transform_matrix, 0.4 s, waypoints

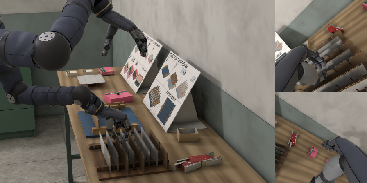R 558 -69 463, 0 0 -100, 100 0 0, 96, tips 15 -12 123, 21 106 124, 4 106 125, -13 107 122, -28 104 102. L 546 121 91, 17 3 -99, -97 -16 -17, 12, tips 15 -33 124, 24 -61 126, 7 -60 125, -10 -40 66, -22 -39 59. Base. Camera 509 -1454 789, 6 95 -31, 100 -7 -1
right matrix: 0.000 1.000 0.000 0.558 1.000 0.000 -0.001 -0.069 -0.001 0.000 -1.000 0.463; gripper: 0.096; thumb: 0.015 -0.012 0.123; index: 0.021 0.106 0.124; middle: 0.004 0.106 0.125; ring: -0.013 0.107 0.122; little: -0.028 0.104 0.102
left matrix: 0.165 -0.972 0.168 0.546 -0.986 -0.163 0.028 0.121 0.000 -0.171 -0.985 0.091; gripper: 0.012; thumb: 0.015 -0.033 0.124; index: 0.024 -0.061 0.126; middle: 0.007 -0.060 0.125; ring: -0.010 -0.040 0.066; little: -0.022 -0.039 0.059
base: 0.000 0.000 0.000

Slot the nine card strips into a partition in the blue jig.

right matrix: 0.000 1.000 0.000 0.558 1.000 0.000 0.000 -0.069 0.000 0.000 -1.000 0.463
left matrix: 0.166 -0.972 0.168 0.547 -0.986 -0.164 0.028 0.122 0.000 -0.170 -0.985 0.066; thumb: 0.015 -0.034 0.125; index: 0.024 -0.060 0.126; ring: -0.010 -0.040 0.065; little: -0.021 -0.039 0.059
